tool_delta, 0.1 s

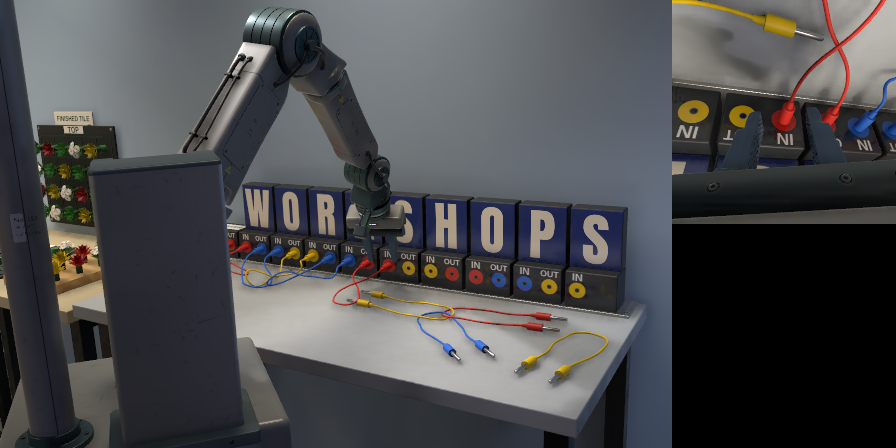R 77 412 1440, 13 88 46, -96 0 26, 38. Base. Camera 1371, -1 23 97, 100 5 0

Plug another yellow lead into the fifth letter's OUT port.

R513490486480500462500 B500500500
